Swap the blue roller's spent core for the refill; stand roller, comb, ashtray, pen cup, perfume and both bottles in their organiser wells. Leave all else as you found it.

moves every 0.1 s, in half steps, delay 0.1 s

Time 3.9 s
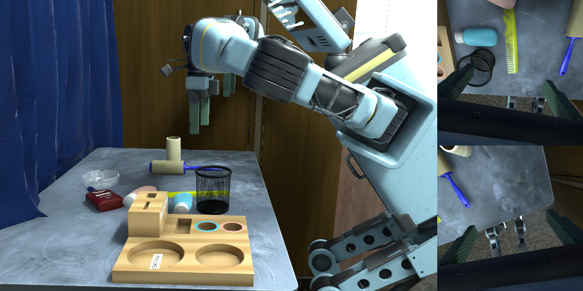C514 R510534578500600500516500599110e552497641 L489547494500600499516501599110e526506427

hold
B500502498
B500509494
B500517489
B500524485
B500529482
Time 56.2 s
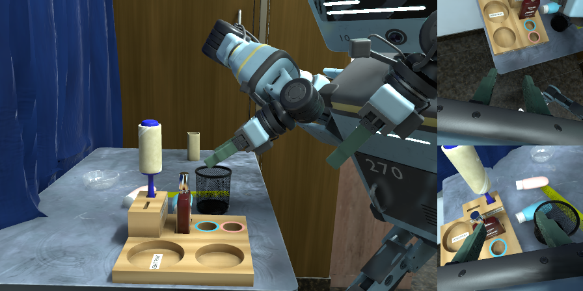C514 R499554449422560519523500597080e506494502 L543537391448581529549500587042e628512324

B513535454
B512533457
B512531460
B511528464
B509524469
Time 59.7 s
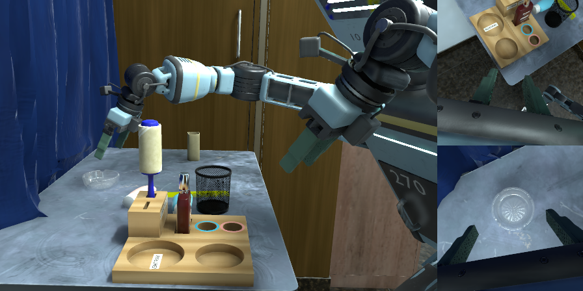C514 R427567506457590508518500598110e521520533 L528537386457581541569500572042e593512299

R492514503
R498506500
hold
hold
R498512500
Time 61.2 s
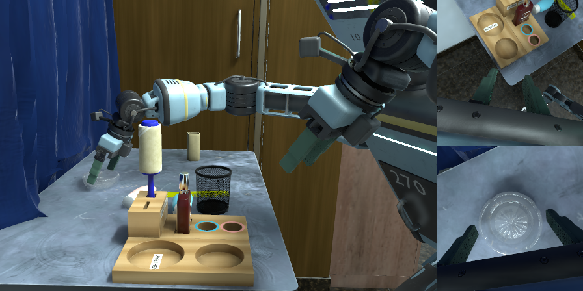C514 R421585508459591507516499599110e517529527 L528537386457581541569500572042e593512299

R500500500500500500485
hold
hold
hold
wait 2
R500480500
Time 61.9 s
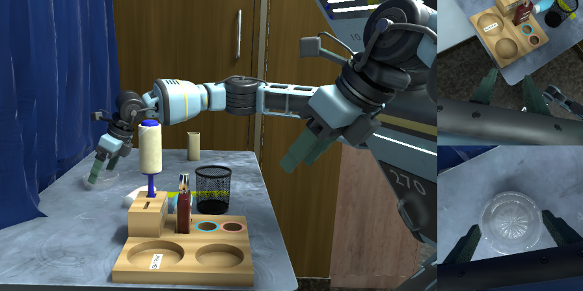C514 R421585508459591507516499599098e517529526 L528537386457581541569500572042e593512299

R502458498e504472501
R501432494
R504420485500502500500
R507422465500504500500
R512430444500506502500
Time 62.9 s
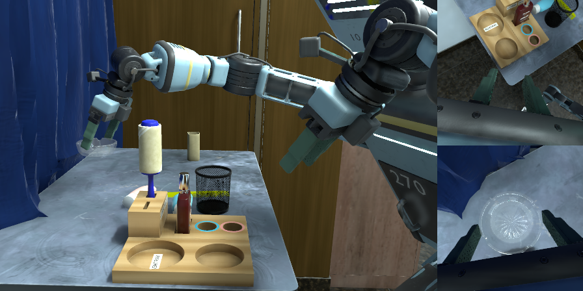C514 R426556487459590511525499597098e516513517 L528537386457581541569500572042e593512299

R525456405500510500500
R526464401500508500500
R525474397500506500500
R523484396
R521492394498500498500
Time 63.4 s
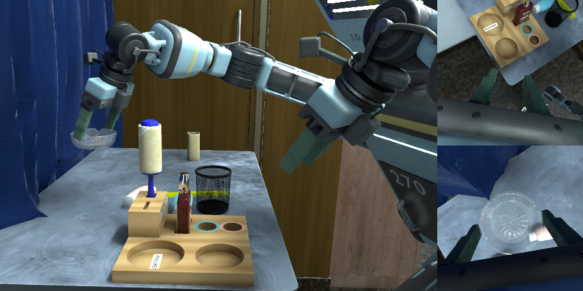C514 R432545461460591515533499594098e515507500 L528537386457581541569500572042e593512299

R517498394498496498500
R515498397500490498500
R519492406499488496500
R524484418500488498500
R540492429
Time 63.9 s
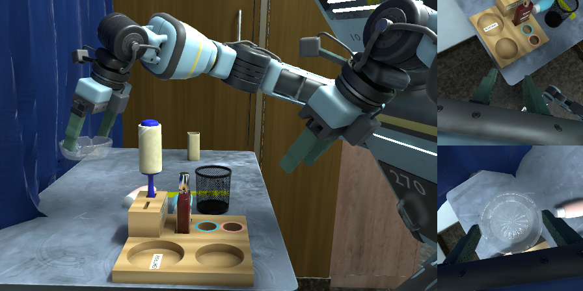C514 R438544434462592512528499596098e517507477 L528537386457581541569500572042e593512299

R555508437500500500500
R569528443500504500500e503486510
R575544447500508502500e502490512
R578558452500510502500e497504508
R576564456500510500500
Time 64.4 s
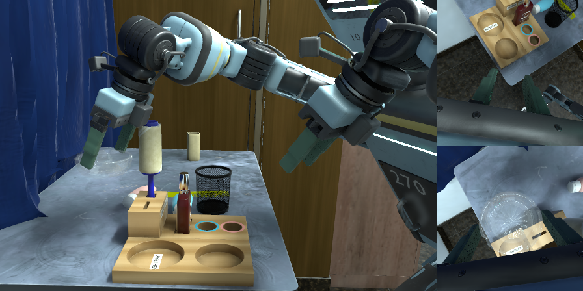C514 R453548417461591512528499596098e518505474 L528537386457581541569500572042e593512299

R573568463500510500500
R570568468500510502500
R559564473500508502500
R543558479500506500500
R525548488500504500500
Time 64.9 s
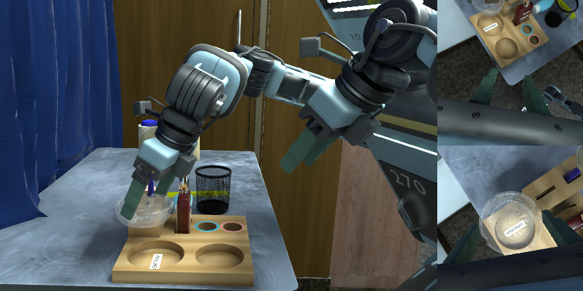C514 R472566407460590516536500593098e517509472 L528537386457581541569500572042e593512299

R512534496
R504518499
hold
hold
hold
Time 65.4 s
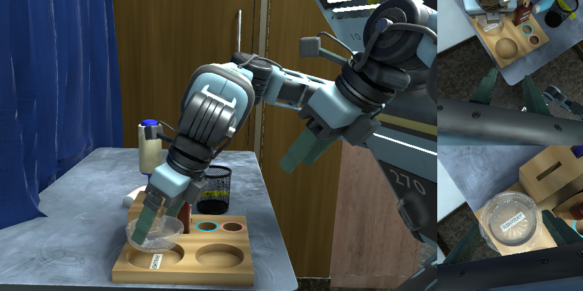C514 R476574406461590516538500593098e516513471 L528537386457581541569500572042e593512299

R502512498
R503524495
R504532497
R502530498
R500528500
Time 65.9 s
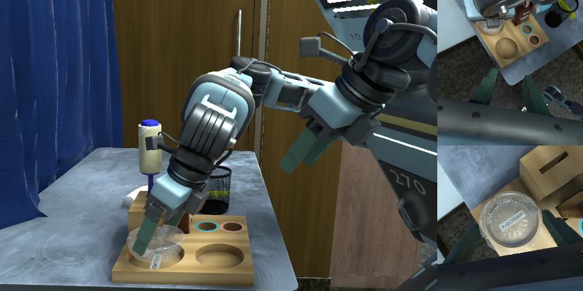C514 R476579405461591517538499593098e516515470 L528537386457581541569500572042e593512299

R500524500
R500514500
R500504500
hold
hold
R500498500500500500512
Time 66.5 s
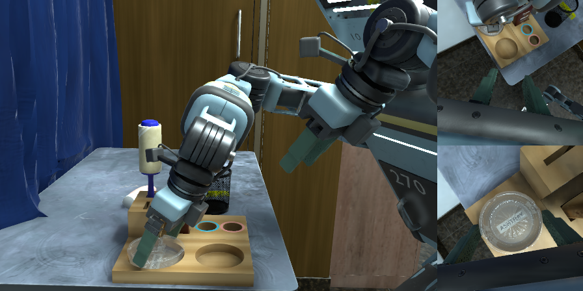C514 R476583405461591516538500593098e516518470 L528537386457581541569500572042e593512299

hold
R500500500
hold
hold
hold
R508482497 L500500486
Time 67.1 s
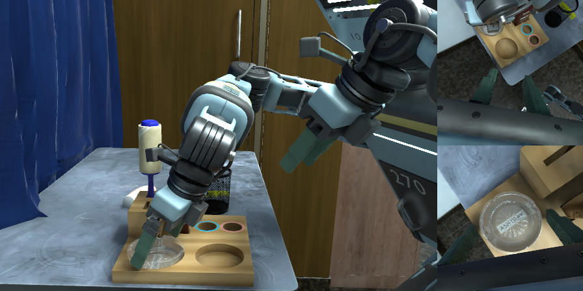C514 R476583405461591516538500593110e516518470 L528537386457581541569500572042e593512299

R517462493 L498500470
R527444492 L497502454
R536440495500500498500 L496502444
R544452510499498496500 L496502444
R555470528499498494500e500466538 L495502450
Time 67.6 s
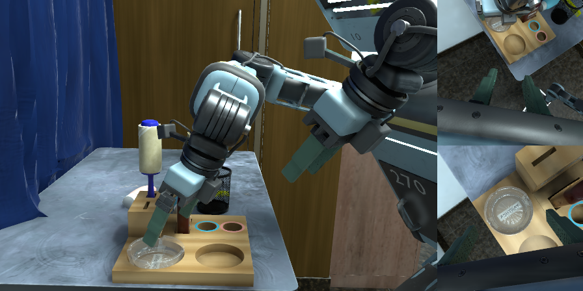C514 R483571404461591516538500593110e517512470 L528538375457580541569500572042e599516296

R566480549497496490500 L496502462
R574484564496494486500 L498500474
R572484578496492484500 L498500488
R565484585496492484494
R554484591495492482500
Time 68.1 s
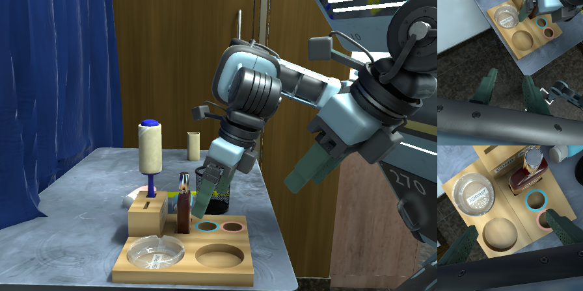C514 R500566420469595511532499595110e516505488 L527538367458580542569500572042e604518294

R544482595495492481500e510498610
R533480598495492481500e519500614
R523480602495492481500e525508618
R509480604495490481500e531520615
R493480602495490481500e538520606 L500500500
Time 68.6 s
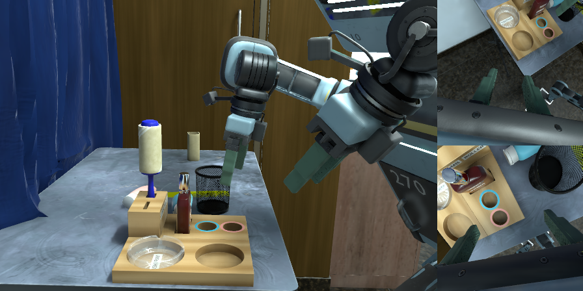C514 R510561446484599504524500597104e519505518 L527538368457580541569500572042e604518294

R477482594497492482500
R466484584498494484500
R463490566498494488500
R467498549499496492500
R478510529501498494500
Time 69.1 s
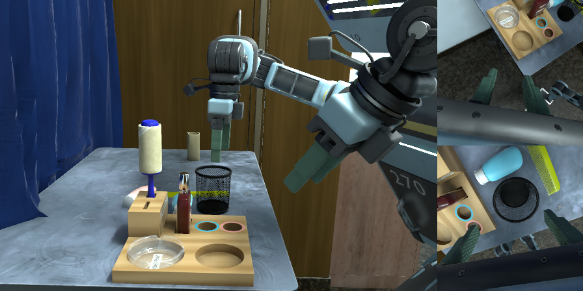C514 R502557468498600500517500599104e528511540 L527538368457580541569500572042e604519294

R488518516
R495514505
hold
R500500500
hold
R500504500500498500500
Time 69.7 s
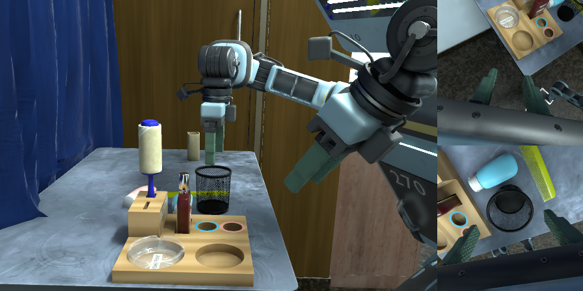C514 R500559471500600501517499599104e529513542 L527538368457581541569500572042e604519294

R498518500498498500500
R494534501
R496546501e498514502
R498548498e498512502
R500542500
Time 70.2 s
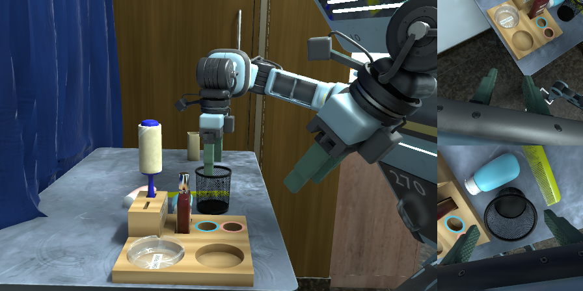C514 R499566471500600500516500599104e528516543 L527538368457581541569500572042e604519294

R502534500
R500520500
hold
hold
R500500500500500500479
hold
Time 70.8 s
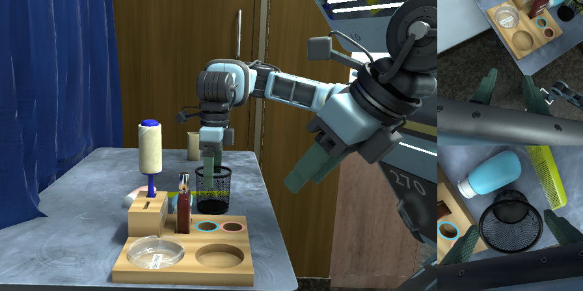C514 R499573471500600500516500599104e528518543 L527538368457581541569500572042e604518294

hold
hold
hold
hold
R500480500
R500460500
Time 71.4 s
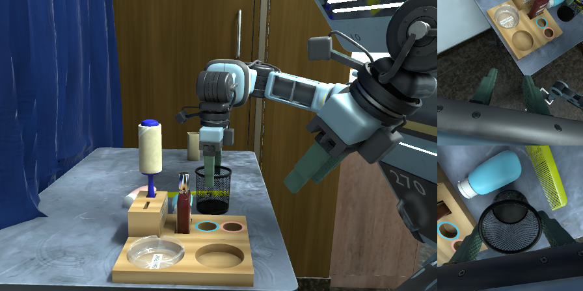C514 R499573471500600500516500599085e528519543 L527538368457581541569500572042e604518294

R502442498
R507438493
R518448483500504500500e501472492
R532468471500508500500e496476484
R547484451500514500500e488476471
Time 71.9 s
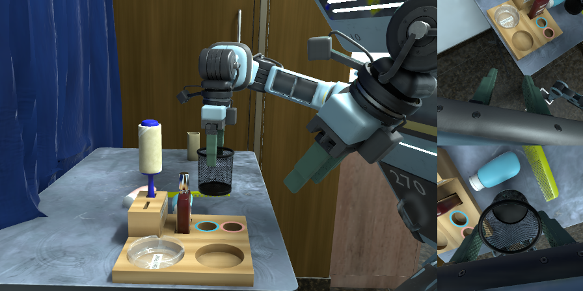C514 R501560469500600500517500599085e528513541 L527538368457581541569500572042e604518294

R559494435500518500500e479478457
R559498421500520500500e473476441
R552498412500522500500e471470427
R538498403500526500500e471468415
R526498401500528500500e474472407
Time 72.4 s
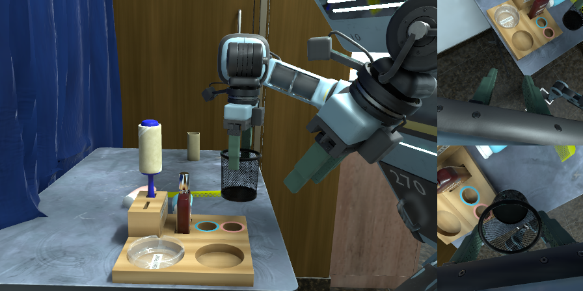C514 R515557451499600500533500594085e523506528 L527538368457581541569500572042e604518294

R509498398498528500500e478480402
R497496397498528500500e483484399
R481498400500526500500e487492401
R466498406500526500500e492498406
R452498418498524500500e496504416
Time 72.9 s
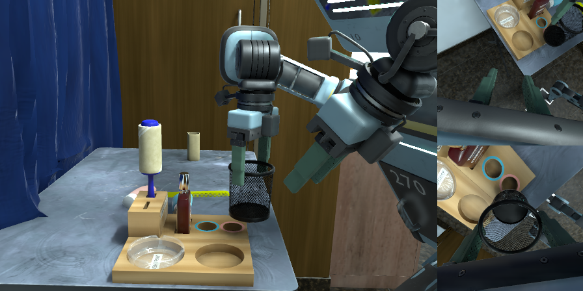C514 R517557424500600501556500583085e517501501 L527538368457581541569500572042e604518294

R445500431498520500500e499506427
R450506449498514500500e500508447
R460514463498510500500
R475520479
R489526492500502502500
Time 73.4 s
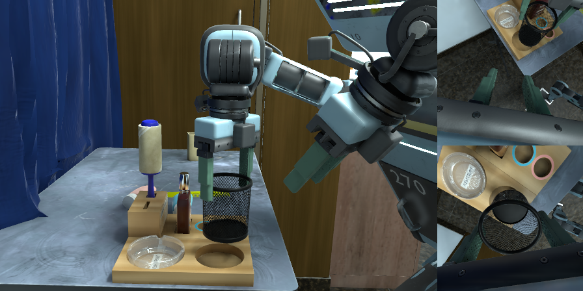C514 R505558407500600500569500572085e517503484 L527538368457581541569500572042e604518294

R496516499
hold
hold
hold
hold
R498512500498500498500
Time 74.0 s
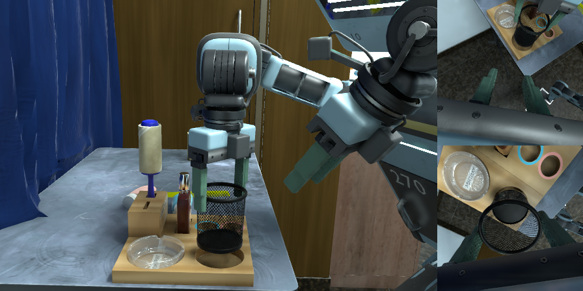C514 R504562406500600500570500571085e516505482 L527538368457581541569500572042e604518294

R498524500497500496500
R500528502
R500526502500500498500
R500524500
R500524500
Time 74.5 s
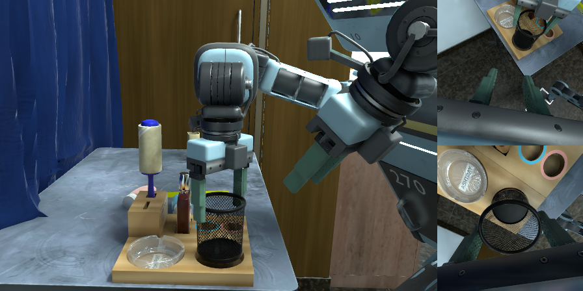C514 R503567406502600499570500571085e515508483 L527538368457581541569500572042e604518294

R500522500
R500520500
R500512500
hold
hold
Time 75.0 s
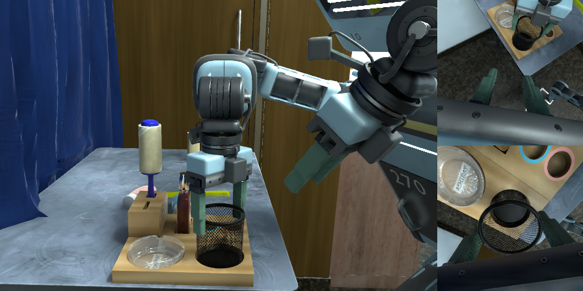C514 R504572406502600499570500571085e515510483 L527538368457580541569500572042e604518294

R498504500500500500515
hold
hold
R500500500
hold
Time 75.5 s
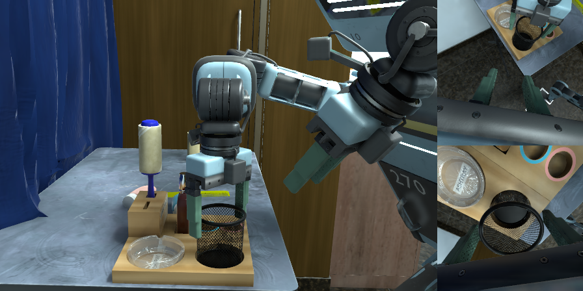C514 R503572406502600499570500571100e514511483 L527538368457581541569500572042e604518294

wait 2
R500478500
R500456500
R500436502
R503430504
R508444511497504496500e508472515
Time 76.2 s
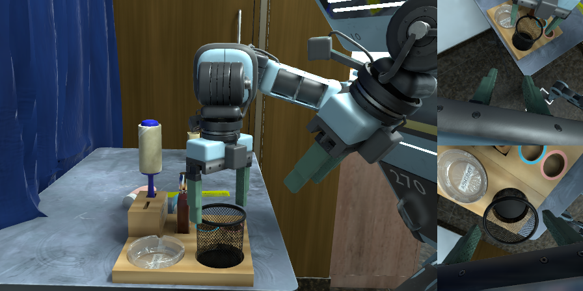C514 R504564406502600499570500571100e515507483 L527538368457581541569500572042e604518294

R517466522493508493500e503482536
R528490542488514490500e498494567
R537506561486520488500e496508594
R535516574482524485500e498520613
R526518581477526483500
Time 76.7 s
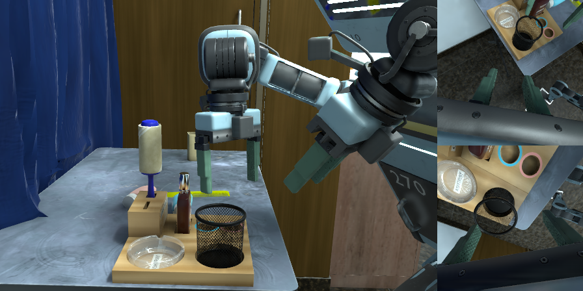C514 R509557415507599490577500564100e516504497 L527538368457580541569500572042e604519294

R512518585477526483500
R498518585476526485466
R484518585476526485500
R474518587476526487500
R464518586474526490500e558544609
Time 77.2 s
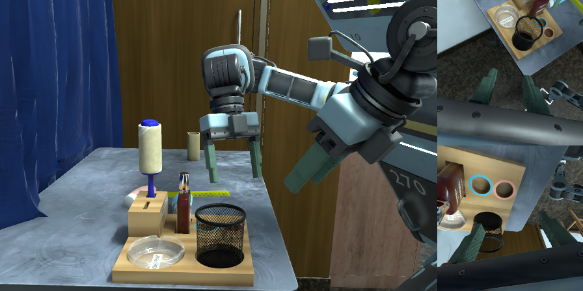C514 R511561437516593466590501543080e521515531 L527538368457580541569500572042e604518294

R456516585474526490500e563540598
R446514585475526492500e560540576
R435514580475524494500e553536561
R426514576477522495500
R425512568479520497500
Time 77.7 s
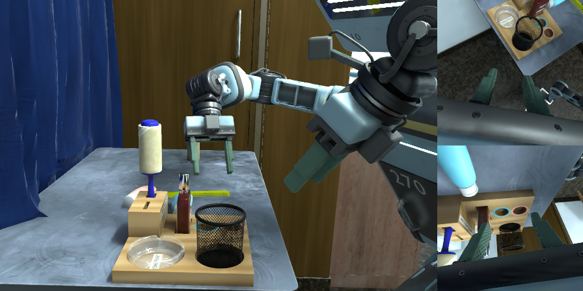C514 R498565460512580442598500520066e537526554 L527538368457580541569500572042e604518294

R433512554484516498500
R445514540488512500500
R465518521494508499500
R483522507496506501500
R494518501
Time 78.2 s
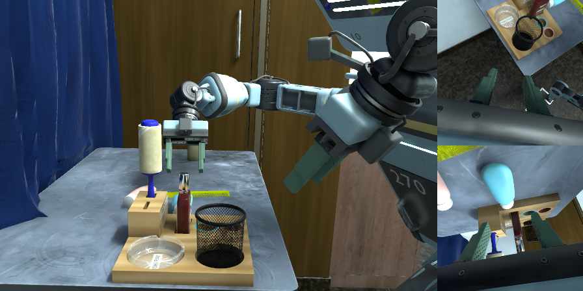C514 R482569473505571430600500507066e541531558 L527538368457581541569500572042e604518294

R498506500500500500500
hold
hold
R501516494
R500532488
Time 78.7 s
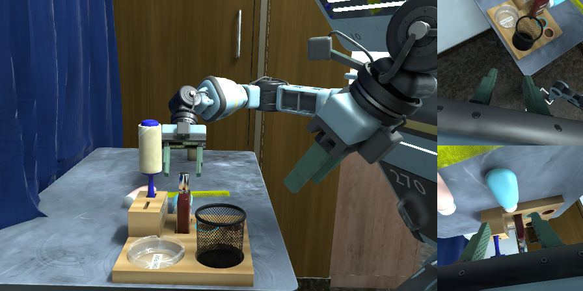C514 R481571473504570429600500506066e541531558 L527538368457581541569500572042e604518294

R501548482
R501554478500502500500
R501554480e486508488
R500546488
R499536494
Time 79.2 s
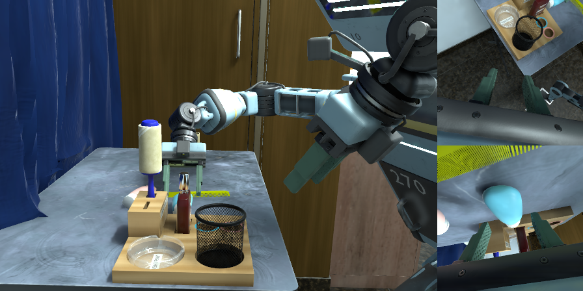C514 R481583468504571429600500506066e538534556 L527538368457581541569500572042e604518294

R500528498
R500516500
hold
hold
R500500500502500500473
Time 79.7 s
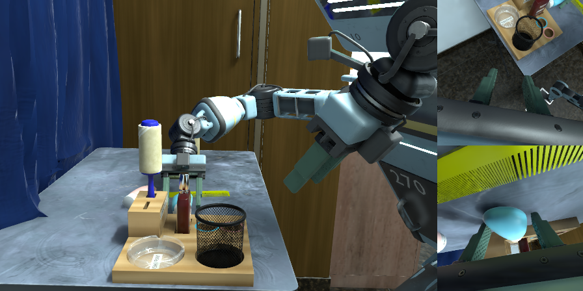C514 R481589467504570429600500505066e537536555 L527538368457581541569500572042e604518294

hold
hold
hold
hold
hold
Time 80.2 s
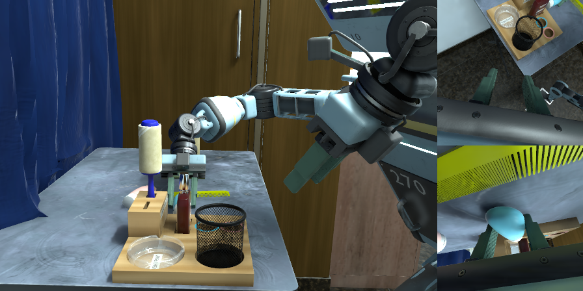C514 R481589467504571430600500505042e537536555 L527538368457581541569500572042e604518294

hold
R502480500
R502456498502496502500
R505436493510490503500
R510428486518484501500
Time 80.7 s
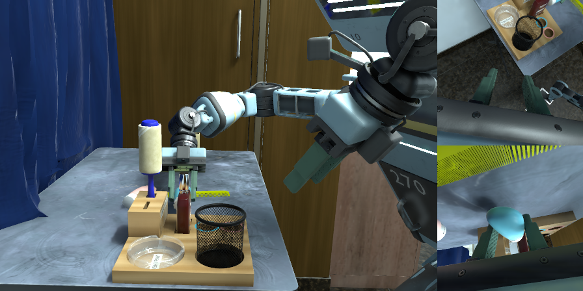C514 R482583467505572431600500507040e538534555 L527538368457581541569500572042e604518294

R514424484525480502500
R515426482529476504500e471450466
R514430482529476506500
R514438482529474508500
R514446482528474510500
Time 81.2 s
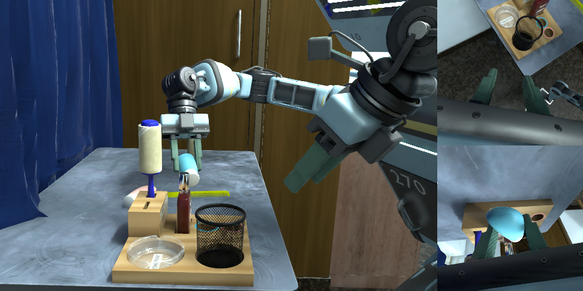C514 R485564463513587452596500527040e531523547 L527538368457581541569500572042e604518294

R513452480528476510500
R512458482528476510500
R511464480528474512500
R511470480526474514500e485460454
R510474482525474517500e490460457
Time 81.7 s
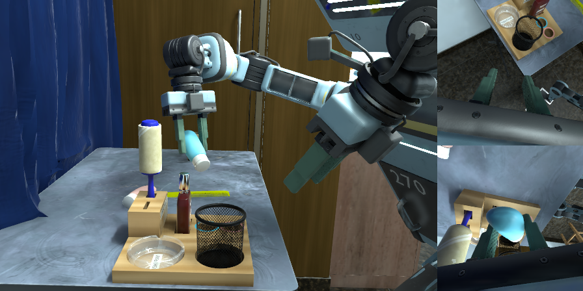C514 R489552458511597480587500549040e524513535 L527538368457581541569500572042e604518294

R510476482525476517500e492464459
R509480480523476517500e494464458
R507484479523476519500e494470460
R507486481523474519500e494476462
R507490479521474521500e497476464
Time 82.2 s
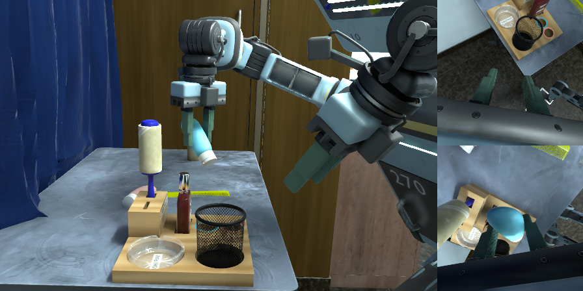C514 R491547453497600503573500568040e522503523 L527538368457581541569500572042e604518294

R507492479519476521500e499476468
R507494479520476523500e500480472
R507500479518476524500e499482468
R505506477518474524500e500484472
R504508475516474524500e500486474
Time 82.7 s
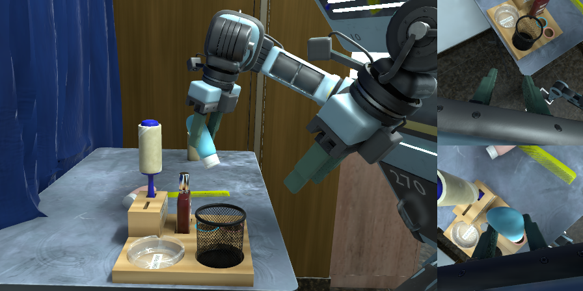C514 R493546447473595517555500583040e521497514 L527538368458581541569500572042e604518294

R504516475514476526500e500488474
R504522475512476527500
R506526475512474527500
R506532473510474527500
R504540473508476527500
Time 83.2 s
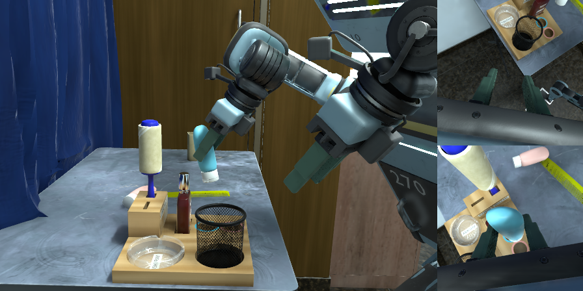C514 R494551440447583519534500594040e521495507 L527538368457581541569500572042e604519294

R504544475508478525500
R505546479505482521500
R506544483503486518500
R504542489501490510500
R501534496
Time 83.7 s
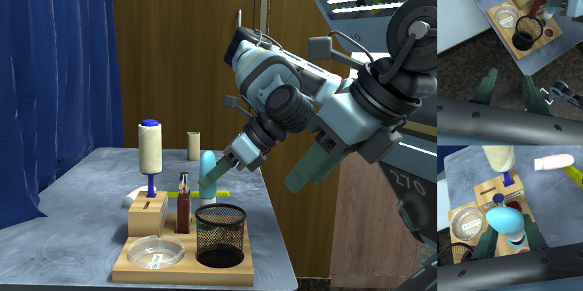C514 R496563434429569512517500599040e518498499 L527538368457581541569500572042e604519294

R500520500
hold
hold
hold
R498514500502500500500
R498528500
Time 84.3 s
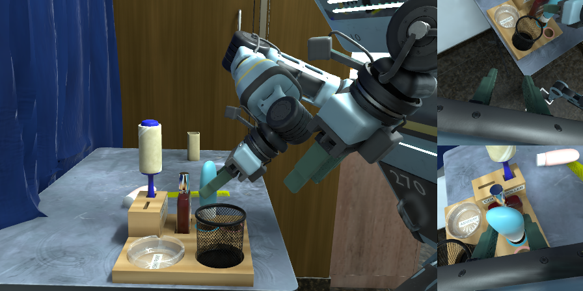C514 R496567434428569511516501599040e517501498 L527538368457581541569500572042e604519294

R500532500
R500530502e497508490
R500530502e497510490
R500526500
R500516500
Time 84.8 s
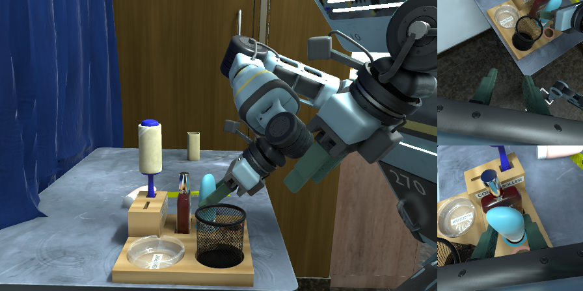C514 R495574434428569512516500599040e516504496 L527538368457581541569500572042e604518294

R500504500
hold
hold
R500500500500500500521
hold
hold
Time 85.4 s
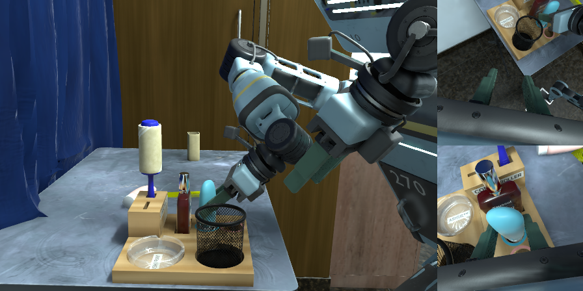C514 R495577434428569512516500599048e515505495 L527538368457581541569500572042e604519294

hold
hold
hold
R514486496
R529470494
R547456491
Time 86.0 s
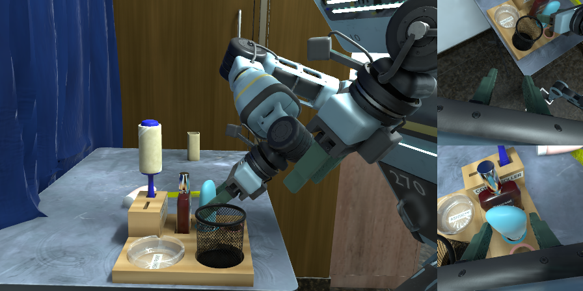C514 R497574434428569512516500599061e516505495 L527538368458581541569500572042e604519294

R555448492
R550448495502502498500
R536454501499506494500
R514462510496512488500
R495468521496518484500
